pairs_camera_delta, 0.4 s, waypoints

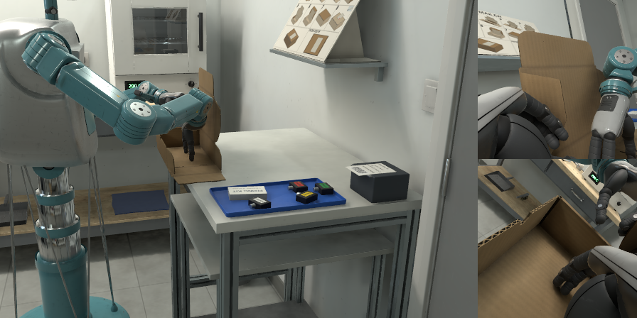R -165 -19 1714, -1 95 31, -25 -30 92, 67, tips 16 4 124, 21 87 125, 5 85 125. L -197 -144 1794, 31 83 -47, -84 47 27, 21, tips 16 -28 125, 21 -64 125, 4 -64 125. Base. Camera 1442, 1 -95 -30

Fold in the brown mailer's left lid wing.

R: position x=+0 y=+13 z=+1 rotation rx=-0.4 ry=+0.0 rz=+0.4 grip=-2 thumb thumb_x=-1 thumb_y=+3 thumb_z=+1 index index_x=+0 index_y=-1 index_z=+0 middle middle_x=+0 middle_y=+2 middle_z=+1 | L: position x=-3 y=-9 z=+21 rotation rx=-2.0 ry=-1.8 rz=+6.6 grip=+1 thumb thumb_x=+0 thumb_y=+0 thumb_z=+0 index index_x=+0 index_y=-1 index_z=+1 middle middle_x=+0 middle_y=-1 middle_z=+0
